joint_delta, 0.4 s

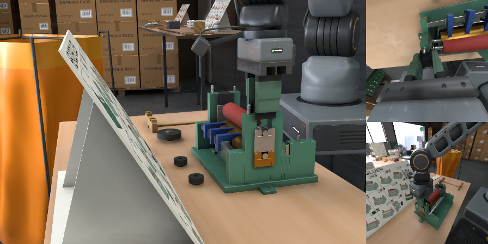R joints -55 25 100 1 54 44, 323 384 145, 0 3 -100, 18 -98 -3, 24. Torso joints 462. Base. Camera 490 1069 297, -5 -97 -25, -100 6 -3

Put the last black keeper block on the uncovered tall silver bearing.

R501511503502487498489 B500500500
